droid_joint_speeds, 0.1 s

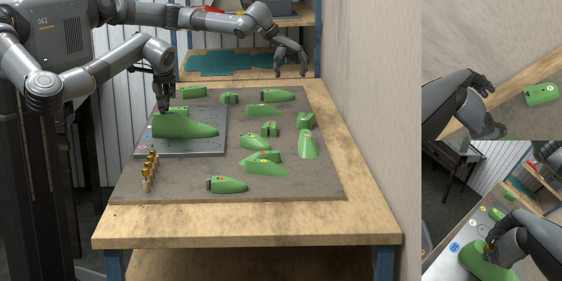R joints 54 24 -58 108 86 -74 -37, 383 139 120, -3 3 -100, -50 86 4, 13, tips 16 32 124, 25 63 126, 6 60 125, -14 43 57. L joints 30 75 -30 89 48 -66 57, 635 521 169, 1 0 -100, -82 -57 -1, 65, tips 16 -6 123, 27 -88 125, 6 -88 124, -13 -40 66. Torso joints 716. Base. Camera 1510 -1319 634, -52 79 -32, 84 53 -4

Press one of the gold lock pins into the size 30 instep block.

[0.05, -0.01, 0.04, 0.03, 0.03, -0.04, 0.06, 0.74, 0.000, -0.037, 0.001, 0.011, 0.006, 0.000, 0.000, 0.038, 0.011, 0.000, 0.000, 0.040, -0.87, 0.57, 0.46, 0.54, -0.02, -0.20, 1.06, 0.32, 0.000, 0.000, 0.000, 0.000, 0.000, 0.000, 0.000, 0.000, 0.000, 0.000, 0.000, 0.000, 0.001, 0.000, 0.000, 0.00]
